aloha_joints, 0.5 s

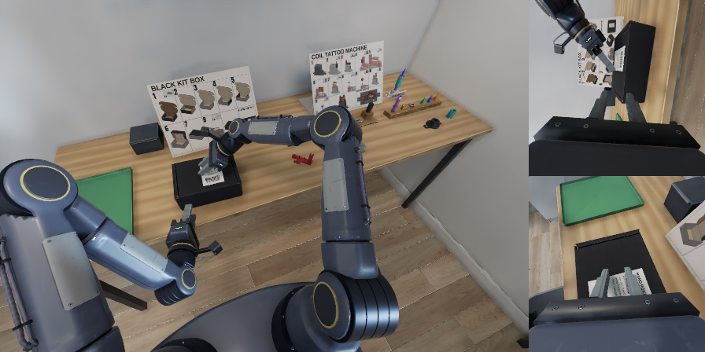R joints 13 64 30 70 -5 39 104, 631 -10 109, 17 69 -71, 97 -24 0, 28. L joints -3 61 13 141 5 -94 62, 444 58 134, 94 -24 -26, -26 3 -97, 33. Torso joints 538. Base. Camera 44 -27 746, 58 -22 -78, -36 -93 0
[-0.055, 1.071, 0.218, 2.463, 0.079, -1.634, 1.077, 0.30, 0.228, 1.117, 0.529, 1.226, -0.086, 0.677, 1.818, 0.25, 0.538, 0.000, 0.000, 0.000]

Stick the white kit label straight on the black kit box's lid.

[-0.054, 1.071, 0.218, 2.463, 0.079, -1.634, 1.077, 0.30, 0.206, 1.202, 0.517, 1.074, -0.086, 0.743, 1.789, 0.25, 0.539, 0.000, 0.000, 0.000]
